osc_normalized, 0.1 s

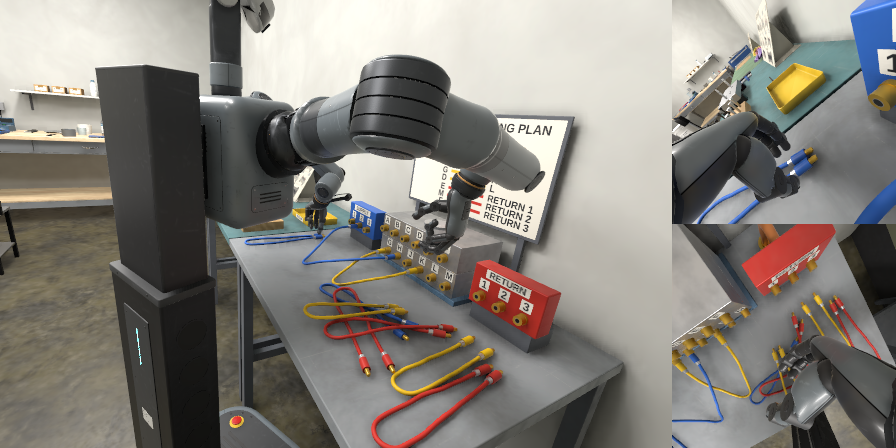R 303 -371 1056, 10 86 -49, -6 -49 -87, 48, tips 17 14 123, 26 79 124, 6 79 125, -13 40 67. L 555 148 869, 2 4 -100, -47 -88 -5, 37, tips 17 -20 123, 26 -74 124, 6 -74 124, -13 -40 66. Base. Camera -397 -628 1279, 77 56 -30, 60 -80 8

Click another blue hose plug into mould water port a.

[0.000, 0.000, 0.000, 0.000, 0.000, 0.000, 0.00, 0.000, 0.000, 0.000, 0.000, 0.000, 0.000, 0.000, 0.000, 0.000, 0.000, 0.000, 0.000, 0.010, -0.002, -0.050, 0.000, 0.000, 0.000, 0.48, 0.006, -0.089, -0.019, -0.002, 0.049, -0.006, 0.000, 0.049, -0.012, 0.002, 0.000, -0.008, 0.000, 0.000, 0.000]
